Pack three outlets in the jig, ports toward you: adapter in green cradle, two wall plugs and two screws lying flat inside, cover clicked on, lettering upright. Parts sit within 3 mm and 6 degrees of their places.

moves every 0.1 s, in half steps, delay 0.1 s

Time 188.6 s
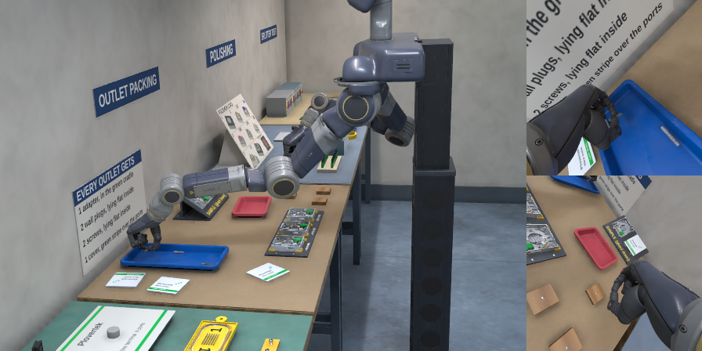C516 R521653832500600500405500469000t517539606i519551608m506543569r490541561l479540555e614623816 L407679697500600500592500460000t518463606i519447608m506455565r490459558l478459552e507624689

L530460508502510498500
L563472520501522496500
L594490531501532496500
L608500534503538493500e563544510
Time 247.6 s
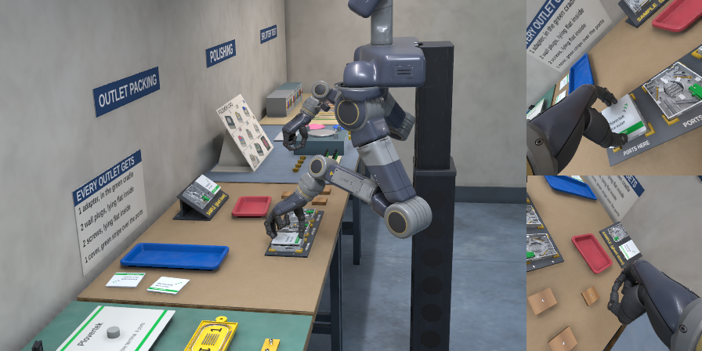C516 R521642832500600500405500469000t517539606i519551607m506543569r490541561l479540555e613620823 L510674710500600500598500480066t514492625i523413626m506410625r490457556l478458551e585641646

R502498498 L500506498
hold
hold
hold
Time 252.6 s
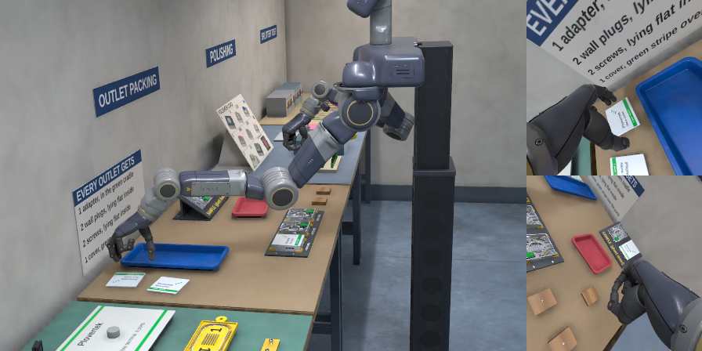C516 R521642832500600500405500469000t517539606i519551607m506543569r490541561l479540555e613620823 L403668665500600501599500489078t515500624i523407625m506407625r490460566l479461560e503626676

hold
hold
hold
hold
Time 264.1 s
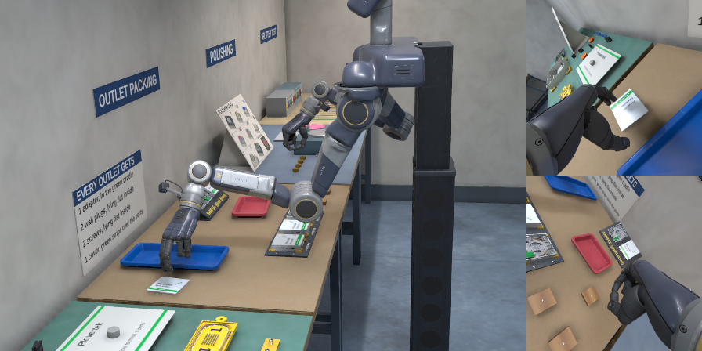C516 R521642832500600500405500469000t517539605i519551607m506543569r490541561l479540555e613620823 L434669656501600500540499592078t516500624i523407625m506407625r490460566l478461559e523640684

L487496486
L497498496500498502500
hold
L502500500
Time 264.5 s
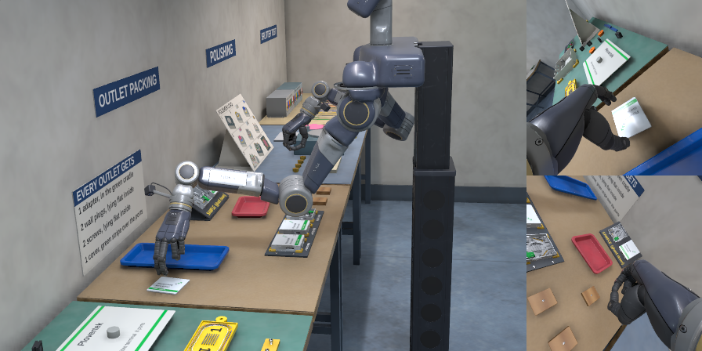C516 R521642832500600500405500469000t517539605i519551607m506543569r490541561l479540555e613620823 L431669654500600500530500595078t516500624i523407625m506407625r490460566l478461559e516636684

L499510496500502500500
L492530489500504500500
Rt501503500i501497500 L491544485
L494544489500502500500
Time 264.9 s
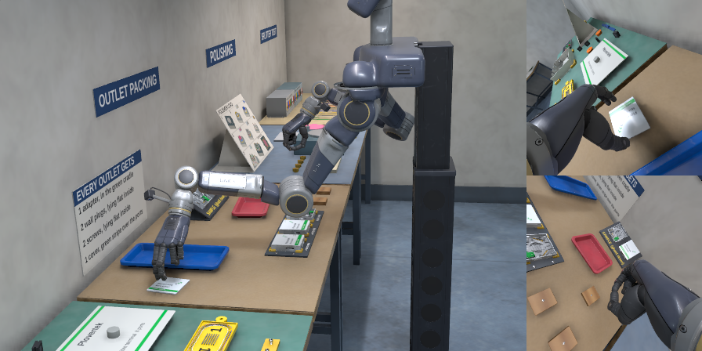C516 R521642832500600500405500469000t517539605i519551607m506543569r490541561l479540555e613620823 L429673652500600500532500595078t516500624i523407625m506407625r490460566l478461559e516636683

Rt500502499i500498499 L499536494
Rt500502499 L502524498
L502512500
hold
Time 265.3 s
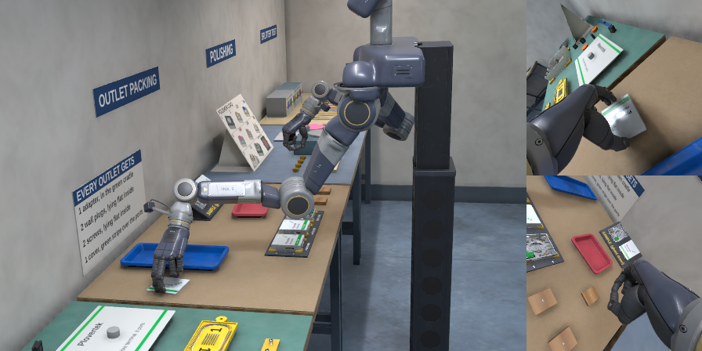C516 R521642832500600500405500469000t517540606i519551608m506543569r490541561l479540555e613620823 L429680651500600500532500595078t516500624i523407625m506407625r490460566l478461559e516637682

hold
Lt499494500i500505500m500504500
Lt499487500i500513500m500512500
Rt501501499i501499499 Lt500493500i500501500m500508500
Lt501489500i500504500r500500499
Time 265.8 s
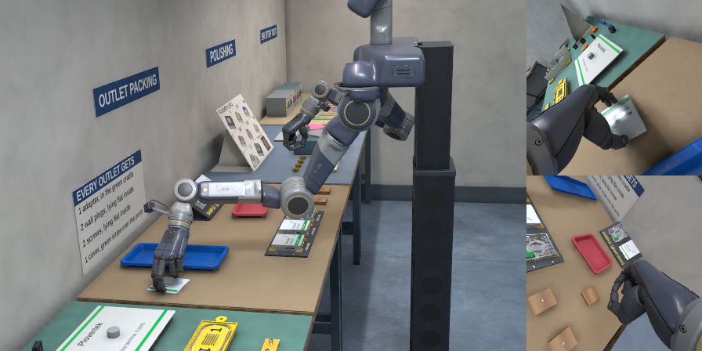C516 R521642832500600500405500469000t517540606i519551608m506543569r490541561l479540555e613620823 L429680651500600500532500595066t515495624i524414625m506412625r490460566l478461559e516637682

Lt501478499i499508500m500509499r500500497l501500498
Lt502470497i499514500m500513498
Lr500500497l501499497
L502504498m500514498r500500497
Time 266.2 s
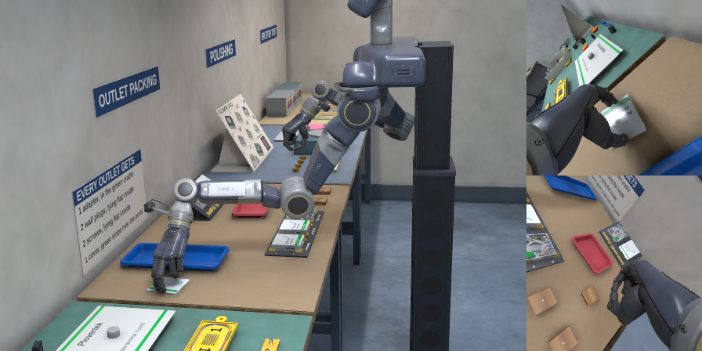C516 R521642832500600500405500469000t518539606i520551607m506543569r490541561l479540555e613620823 L429680652500600500532500595066t515493625i523414626m506411625r490460563l479460557e516637682

Rt500502499 Lr500500497l500500498
Lr500500497l500500498
hold
L502502498r500499497l500499498
L502498498
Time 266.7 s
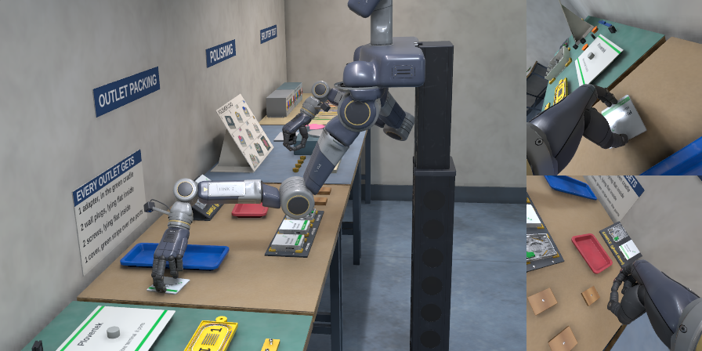C516 R521642832500600500405500469000t517539606i520551607m506543569r490541561l479540555e613620823 L429680652500600500532500595066t514493625i523414626m506411625r490460559l479460554e516636682

L502490498
L502476498r499499499l500499498
L502464498
L502452500
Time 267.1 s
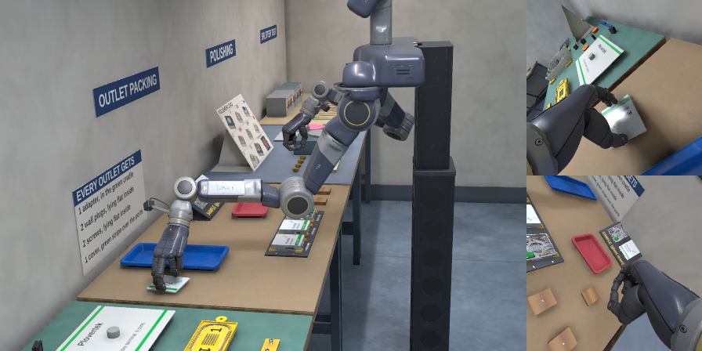C516 R521642832500600500405500469000t517539606i520551607m506543569r490541561l479540555e613620823 L429677651500600500532500595065t514493625i524414626m506411625r490459557l478458552e516636682

L502448500r500499499
L502466498
L502488498
hold
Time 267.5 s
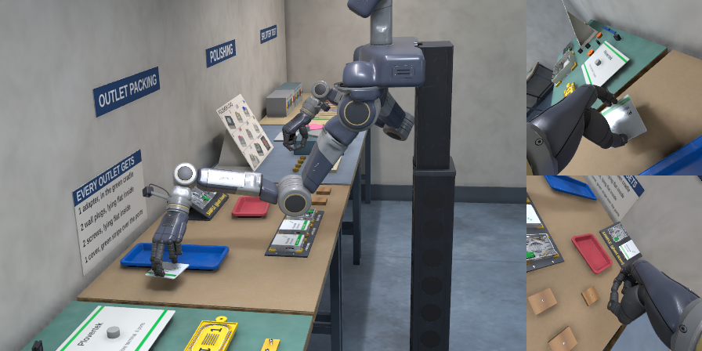C516 R521642832500600500405500469000t517539606i520551607m506543569r490541561l479540555e613620823 L429669651500600500532500595065t514493625i524414626m506411625r490458556l478458551e515635683

hold
L518500519500522500500
Ri499498499 L535500544500548500500
L549498562500568500500
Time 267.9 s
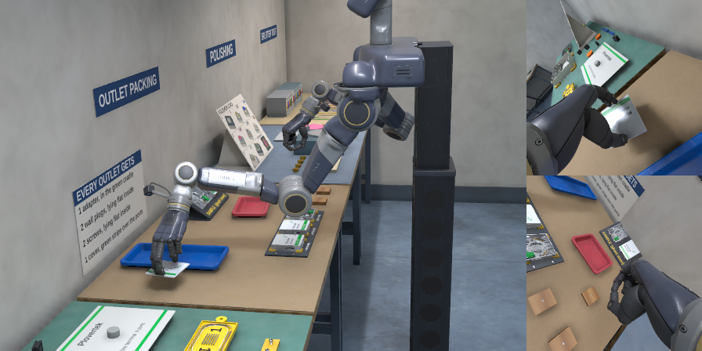C516 R521642832500600500405500469000t517539606i520551607m506543569r490541561l479540555e613620823 L430669653500600500538500592065t514493625i524414626m506411625r490458556l478458551e517637683

Ri500498499 L557498573500580500500
L560498578500584500500
L560498580502586500500
L558498580502588500500
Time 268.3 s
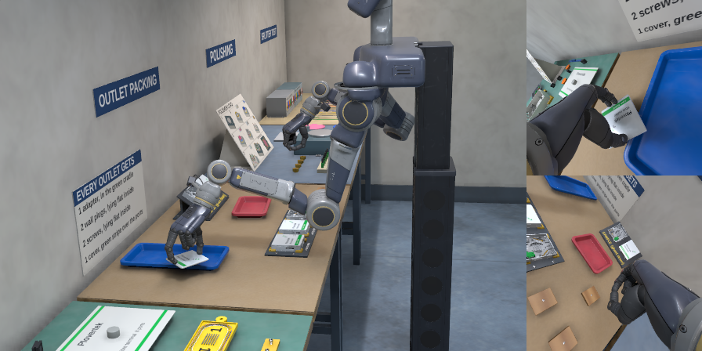C516 R521642832500600500405500469000t517539606i519551607m506543569r490541561l479540555e613620823 L442668669500600499582500557065t514493625i524414626m506411625r490458556l478458551e536646680

L558500578502586500500
L560500578502586500500
L560498578502586500500
L560498578500586500500
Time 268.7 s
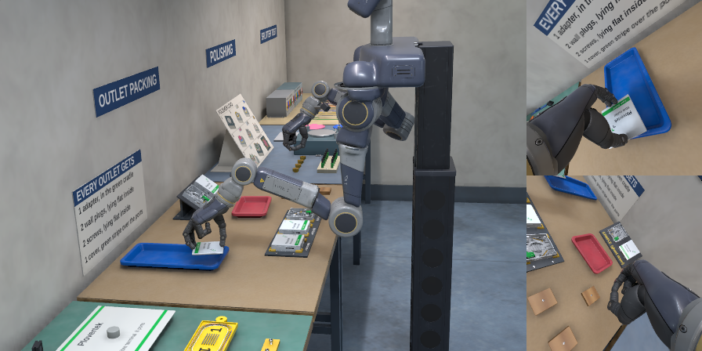C516 R521642832500600500405500469000t517539606i519551607m506543569r490541561l479540555e613620823 L455668687500600500600500494065t514493625i524414626m506411625r490458556l478458551e550650675

L560498580500588500500
L560498580502588498500
L558502578502586498500
L555512575502582498500
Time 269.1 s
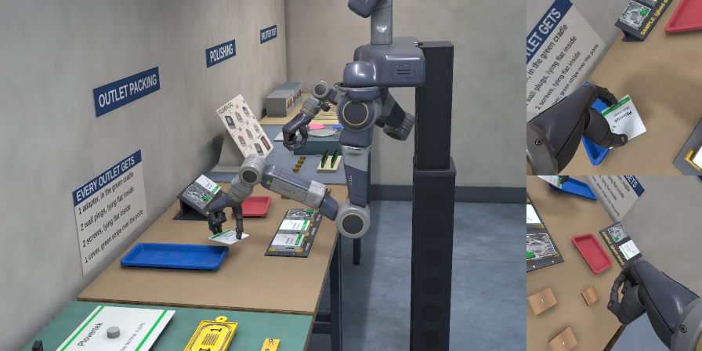C516 R521642832500600500405500469000t517539606i519551607m506543569r490541561l479540555e613620823 L469667707499600499569500428065t514493625i524414626m506411625r490458556l478458551e553650673

L552524567502574498500
L532544541502546498500
L512558512500518500500
L502548498
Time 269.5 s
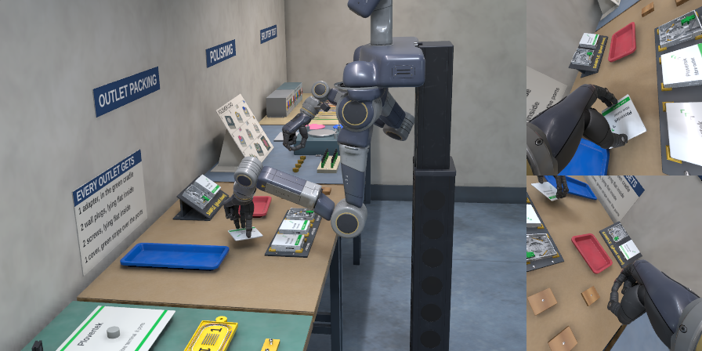C516 R521642832500600500405500469000t517539606i519551607m506543569r490541561l479540555e613620823 L478673719500600500533500406065t514493625i524414626m506411625r490458556l478458551e551650674

L499528496
L502512498
L502504498
L502502498
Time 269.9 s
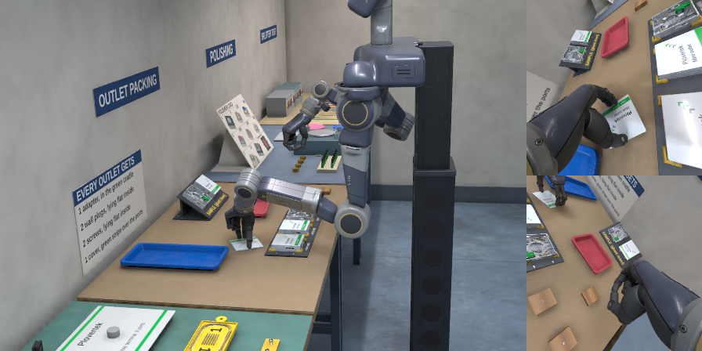C516 R521642832500600500405500469000t517539606i519551607m506543569r490541561l479540555e613620823 L478680719499600500531500405065t514493625i524414626m506411625r490458556l478458551e554650673

hold
Li499512499r500499500
Lt502479499i499508500m500510499r500500502l500501501
Lt501494500i500499500m500502500r500502506l501501502
Lt501505500i500494500m500497500r500502505l501502507
Lt501507500i500493500m500496500r500501507l500502505
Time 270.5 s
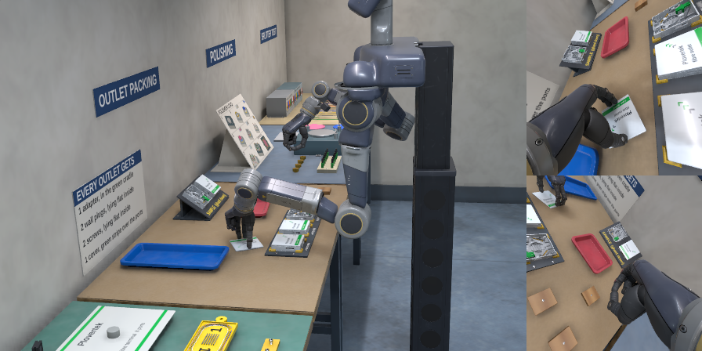C516 R521642832500600500405500469000t517539606i519551607m506543569r490541561l479540555e613620823 L478680719499600500531500405066t514493625i524414626m506411626r490459560l478459553e554650673

Lt501508499i500493499
Lt501506499i500495499m500497500r500501503l500500502
Li500499500m500499500r500500502
L502496498i500501500r500500501l501500502
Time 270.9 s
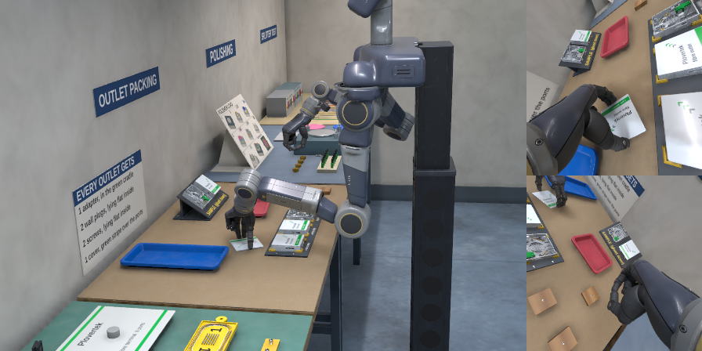C516 R521642832500600500405500469000t517539606i519551607m506543569r490541561l479540555e613620823 L478680719500600500531500405080t515501624i524405625m507407625r490460566l478461558e554650673

L502476498502494500500t500499500
L502456498502484500500t500498501m500501500
Ri500499499 L502462498500456500500
L502480498500426500500
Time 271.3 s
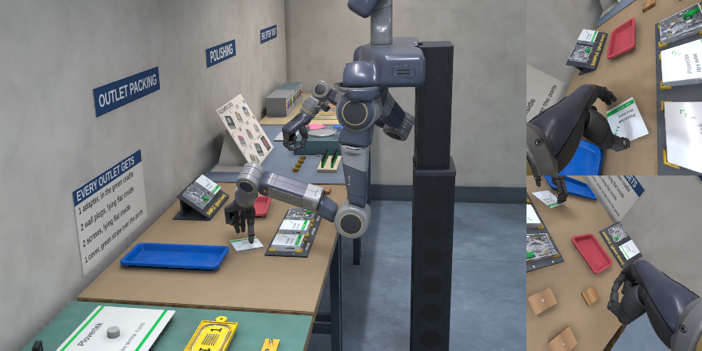C516 R521642832500600500405500469000t517539606i519551607m506543569r490541561l479540555e613620823 L478674719500600500547500412078t515500625i524407625m507407625r490460566l479461559e555650672

L502488498500414500500t500499500
L502488498500412500500
L502488500500412500500
L500488500500412500500
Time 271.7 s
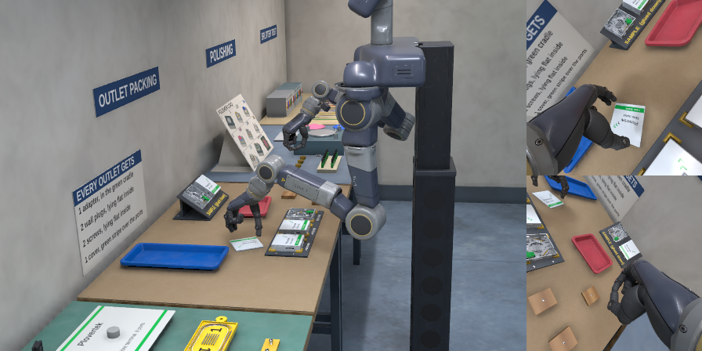C516 R521642832500600500405500469000t517539606i519551607m506543569r490541561l479540555e613620823 L478671719500600500591500459077t515499625i524407625m507407625r490460566l479461559e562650668

L500490498500412500500
L499490496500416500500
L501490496500432500500
L501492496500452500500
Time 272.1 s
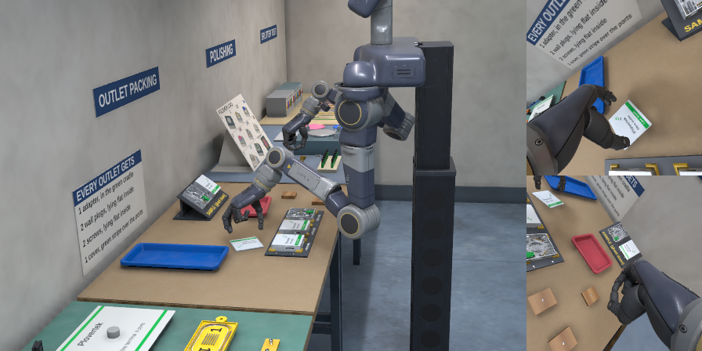C516 R521642832500600500405500469000t517539606i519551607m506543569r490541561l479540555e613620823 L478669718500600500599500517077t515499625i524407625m507407625r490460566l479461559e555650672

L502496498500474500500
hold
hold
hold
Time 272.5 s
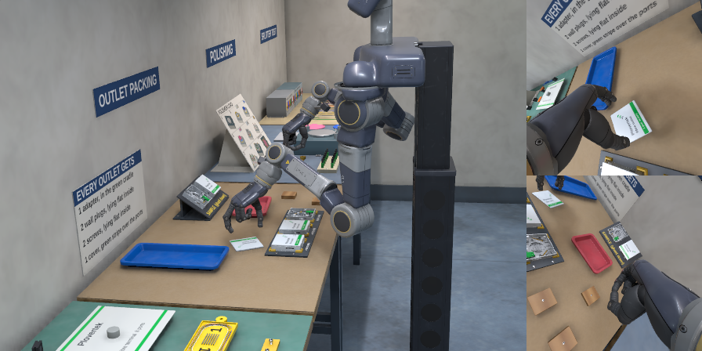C516 R521642832500600500405500469000t517539606i519551607m506543569r490541561l479540555e613620823 L478669718500600500596500529077t515499625i524407625m507407625r490460566l479461559e553650674

L501522496
L501542496500498500500
Ri500498499 L502546498
L502538498
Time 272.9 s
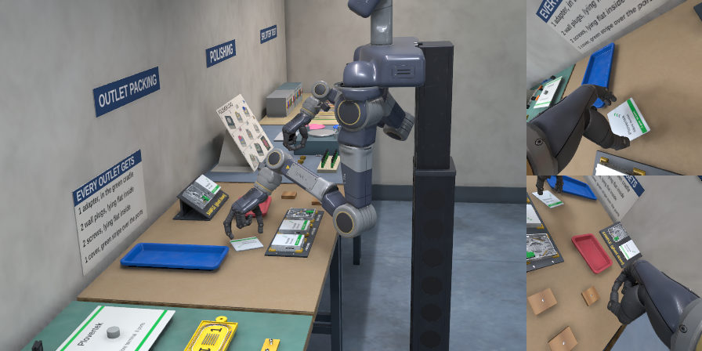C516 R521642832500600500405500469000t517539606i519551607m506543569r490541561l479540555e613620823 L478676718500600500596500529077t515499625i524407625m507407625r490460566l479461559e555650672

L502528498
L502518498
L502508498
hold
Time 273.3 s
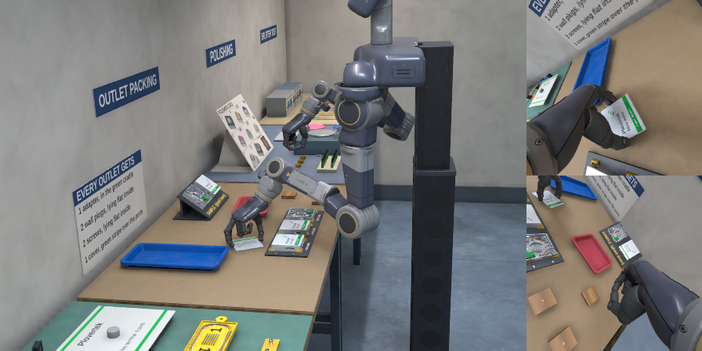C516 R521642832500600500405500469000t517539606i519551607m506543569r490541561l479540555e613620823 L478680718500600500596500529077t515499625i524407625m507407625r490460566l479461559e556650671

Lt500497500i500501500
Lt500489500
hold
L502502498t500496500i500502500
Lt500494500i500507500m500506499r500500499l500500499
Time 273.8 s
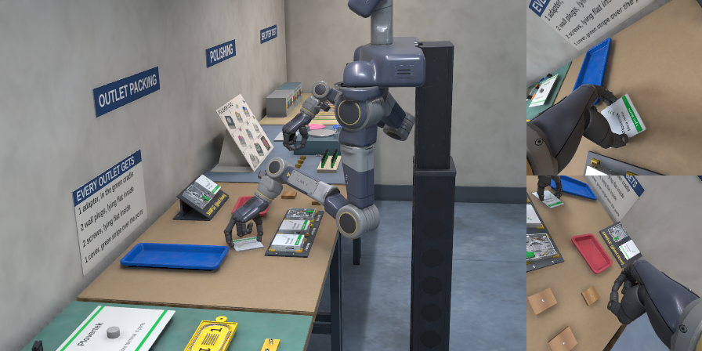C516 R521642832500600500405500469000t517539606i519551607m506543569r490541561l479540555e613620823 L478680718500600500596500529070t515493625i524408625m507407625r490460566l479461559e556650671

Lt500493500i500508500m500507499r500500497l500500498
Lt500491500i500508501m500508500l500500497
Lt500490500r500500497
Lt500488500i500505500m500507500r500500497l500499498
Lt501487500i499506500
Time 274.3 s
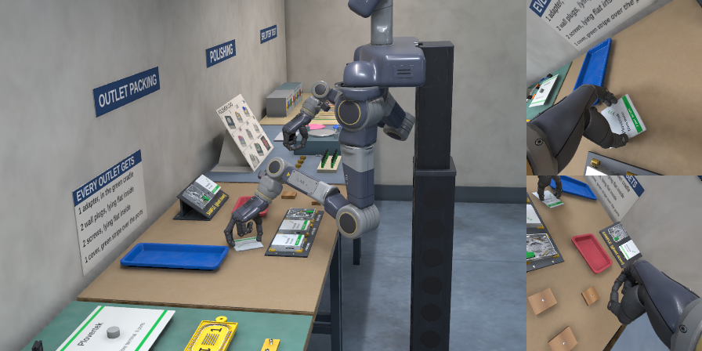C516 R521642832500600500405500469000t517539606i519551607m506543569r490541561l479540555e613620823 L478680718500600500596500529066t515493625i524413626m507411625r490460563l479461556e557650671

Lt501486500m500508500r500499498l500499498
Lt501484499i499507500
L504498497t501483499m500509499r500499498
L504490497
L502478500t501481498i499509500m499510499l501500499
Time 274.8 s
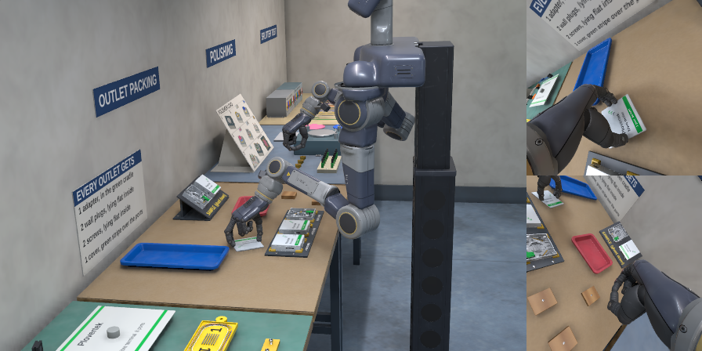C516 R521642832500600500405500469000t517539606i519551607m506543569r490541561l479540555e613620823 L478680718500600500596500529066t515493625i523413626m507410625r490459560l478460554e557650671

L500466500t501480498m499511499r500499499
L500452500t502478498i500510500l500499499
L502448498
L502464498t502476497i500511499m500513498r499500498l500499499
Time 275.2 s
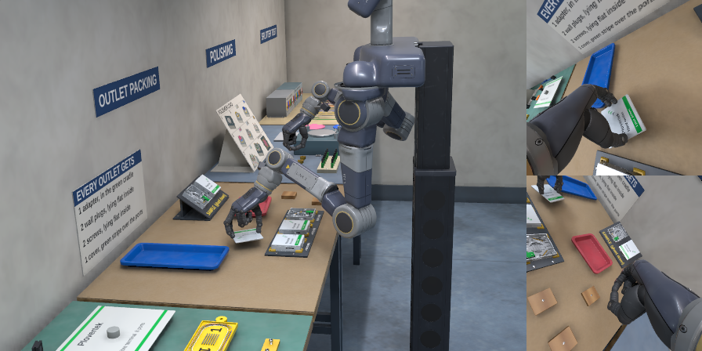C516 R521642832500600500405500469000t517539606i519551607m506543569r490541561l479540555e613620823 L478671718500600500596500529066t514492625i523413626m506410625r490458559l479459553e554650673

hold
Lt502474497i499512499m499514498r500499498l500500499
Lt503473497i499513500r500499499l500500499
L504498501500504500500
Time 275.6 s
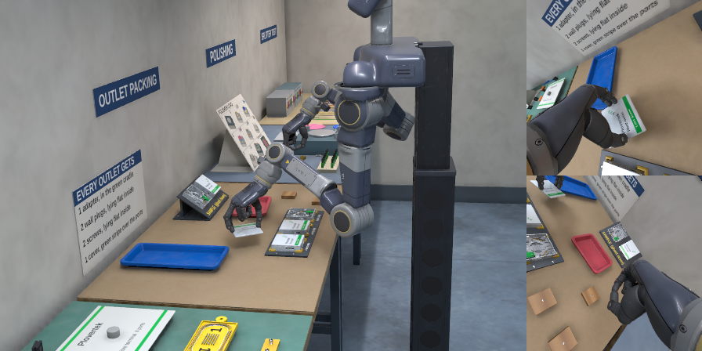C516 R521642832500600500405500469000t517539606i519551607m506543569r490541561l479540555e613620823 L478669718500600500596500529066t514493625i523413625m506410625r490457557l478458552e553650674

L520498521500524500500
L539500543500550502500
L557500564500572502500
L568498577502586500500
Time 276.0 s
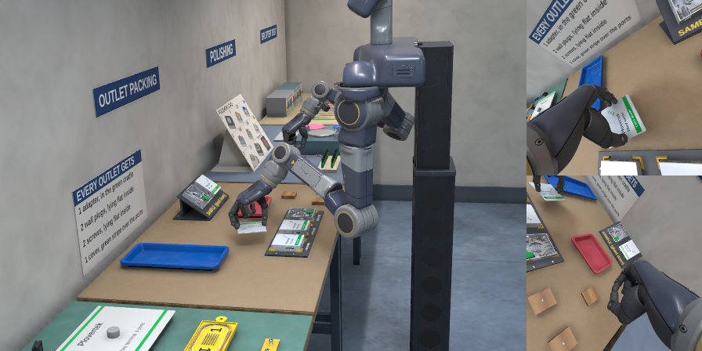C516 R521642832500600500405500469000t517539606i519551607m506543569r490541561l479540555e613620823 L486669727500600499600500495065t514492625i523413626m506410625r490457556l478458551e557650670

L571496582502592500500
L569498582500592500500
L571498582500594500500
L571498582502594500500
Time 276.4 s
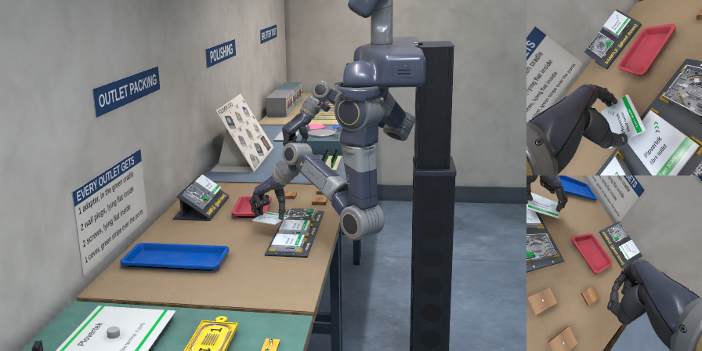C516 R521642832500600500405500469000t517539606i519551607m506543569r490541561l479540555e613620823 L499668743500600499579500439065t514492625i523414626m506410625r490457556l478458551e559650668

L571498582502594500500
L571498582502592498500
L569498582502592498500
L563500575500586500500
